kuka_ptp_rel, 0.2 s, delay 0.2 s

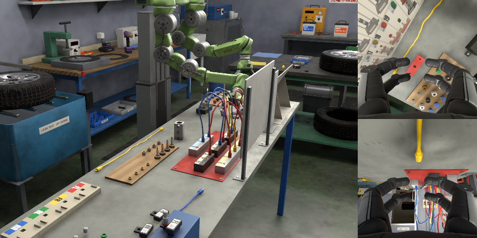R joints -17 -4 54 36 -7 -124 55, 509 -270 64, 1 -79 -61, 100 2 -2, 27, tips 18 -21 130, 18 21 131, -18 22 131, -18 -22 131. L joints -4 -39 95 53 54 -128 85, 460 138 144, 10 -14 -98, -83 -55 0, 27, tips 18 22 130, 18 -22 130, -18 -22 130, -18 22 130. Torso joints 802. Base. Camera 1141 -2070 720, -43 84 -34, 89 46 1

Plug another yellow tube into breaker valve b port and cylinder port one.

R: PTP_REL {A1 0.03, A2 0.26, A3 -0.19, A4 -0.17, A5 -0.04, A6 0.10, A7 -0.03}
R: GRIP(26.2)
L: PTP_REL {A1 0.01, A2 0.29, A3 -0.11, A4 -0.24, A5 -0.01, A6 0.02, A7 -0.02}
L: GRIP(27.2)
